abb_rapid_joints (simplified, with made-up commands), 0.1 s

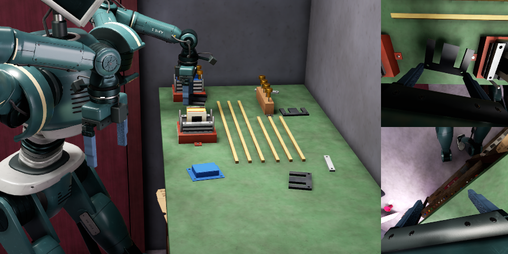R joints -20 133 42 134 -50 73 -118, 291 -198 1051, 0 0 -100, 0 100 0, 110. L joints 76 136 -96 111 -86 72 -8, 94 604 881, 0 0 -100, 31 -95 0, 96. Torso joints 357. Base. Camera 986 -1203 1623, -40 83 -39, 90 44 0
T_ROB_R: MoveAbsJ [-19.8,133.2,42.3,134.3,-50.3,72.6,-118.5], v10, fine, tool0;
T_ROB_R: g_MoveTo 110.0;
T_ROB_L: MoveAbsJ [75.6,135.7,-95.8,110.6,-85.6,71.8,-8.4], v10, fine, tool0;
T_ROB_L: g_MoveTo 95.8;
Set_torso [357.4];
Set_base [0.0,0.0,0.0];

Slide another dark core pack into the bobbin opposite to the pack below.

T_ROB_R: MoveAbsJ [-19.7,133.2,42.4,134.1,-50.2,72.7,-118.6], v10, fine, tool0;
T_ROB_L: MoveAbsJ [75.7,135.1,-93.6,113.1,-86.0,73.7,-28.4], v150, fine, tool0;
T_ROB_L: g_MoveTo 82.6;
Set_torso [356.6];
Set_base [-0.1,0.2,0.0];
